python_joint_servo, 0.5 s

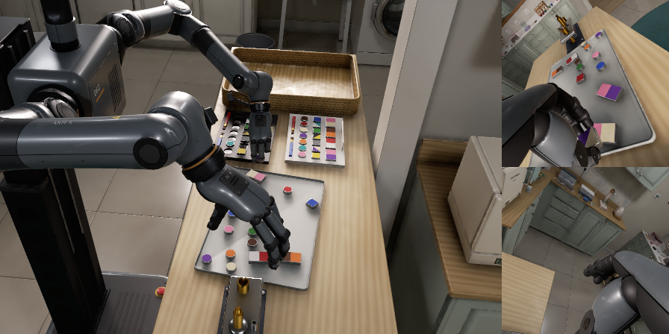R joints 40 123 -34 92 -71 63 -163, 503 -486 451, 0 0 -100, 94 -35 0, 96, tips 17 -13 122, 29 106 123, 6 107 125, -18 107 121. L joints 38 76 -57 115 99 -46 -49, 487 202 76, 4 1 -100, -14 99 1, 24, tips 17 -26 123, 25 -68 124, 6 -67 125, -13 -42 59. Torso joints 696. Base. Camera 534 -1025 1033, -4 77 -63, 100 7 2
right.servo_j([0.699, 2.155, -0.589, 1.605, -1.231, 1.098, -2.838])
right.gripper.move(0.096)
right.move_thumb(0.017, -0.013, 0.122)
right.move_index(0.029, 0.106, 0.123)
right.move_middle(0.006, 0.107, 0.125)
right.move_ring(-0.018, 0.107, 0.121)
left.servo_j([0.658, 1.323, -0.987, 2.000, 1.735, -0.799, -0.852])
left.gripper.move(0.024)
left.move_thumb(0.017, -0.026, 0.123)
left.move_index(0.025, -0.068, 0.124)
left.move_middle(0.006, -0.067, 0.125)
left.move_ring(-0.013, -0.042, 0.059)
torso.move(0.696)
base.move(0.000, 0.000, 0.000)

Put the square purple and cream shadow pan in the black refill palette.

left.servo_j([0.724, 1.231, -0.942, 1.785, 1.955, -1.292, -1.546])
left.gripper.move(0.010)
left.move_thumb(0.018, -0.032, 0.122)
left.move_index(0.025, -0.066, 0.124)
left.move_middle(0.006, -0.064, 0.124)
